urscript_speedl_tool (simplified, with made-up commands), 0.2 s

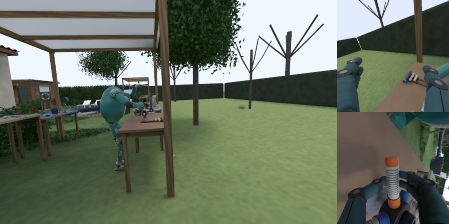R -476 333 2455, -43 67 60, -39 -74 55, 20, tips 0 -19 144, 12 18 146, -12 18 146. L -385 -92 2600, 75 7 -66, -65 26 -71, 126, tips 0 75 145, 12 -74 147, -12 -74 147. Base. Camera 1172, -1 13 99, 100 4 0

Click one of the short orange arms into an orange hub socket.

right: speedl(in_tool([-0.008, 0.000, 0.000, -0.03, -0.05, 0.01]), a=5)
right: rq_move(245)
right: set_thumb([0.000, 0.000, 0.000])
right: set_index([0.000, 0.000, 0.000])
right: set_middle([0.000, 0.000, 0.000])
left: speedl(in_tool([0.000, 0.000, 0.000, 0.00, 0.00, 0.00]), a=5)
left: rq_move(0)
left: set_thumb([0.000, 0.000, 0.000])
left: set_index([0.000, 0.000, 0.000])
left: set_middle([0.000, 0.000, 0.000])
set_base([0.000, 0.000, 0.00])
